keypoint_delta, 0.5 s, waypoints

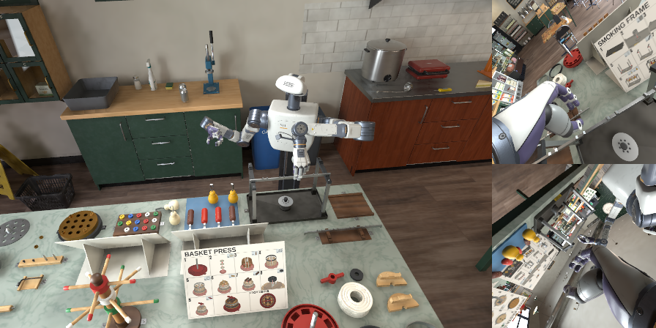R -233 1038 1528, -22 0 -98, 97 2 -22, 36, tips 15 21 124, 24 72 125, 6 72 125, -10 40 66, -21 39 59. L 219 953 1112, -3 100 1, -5 -1 100, 26, tips 15 -26 124, 23 -67 125, 6 -67 125, -9 -40 66, -21 -39 60. Base. Camera 1274, -2 62 78, 100 3 0

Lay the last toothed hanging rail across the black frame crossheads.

R500500499497500502505500500t500500500i500500500m500501500r500500500l500500500 L674567408484490534478502525t500500500i500499500m500500500r500500500l500500500 B500500500
